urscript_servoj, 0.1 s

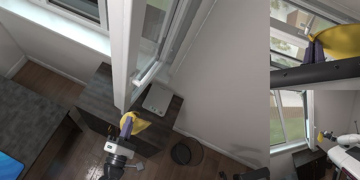R joints 78 111 -21 136 -112 77 125, 571 40 1361, 99 14 9, 16 -55 -82, 3. Torso joints 544. Camera 404 -5 1987, 41 12 -91, 43 -90 8
servoj([1.3622, 1.9322, -0.3656, 2.3753, -1.9553, 1.3515, 2.1865])
rq_move(248)
set_torso([0.544])

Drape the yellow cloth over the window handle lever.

servoj([1.3619, 1.9309, -0.3657, 2.3765, -1.9576, 1.3502, 2.1877])
rq_move(255)
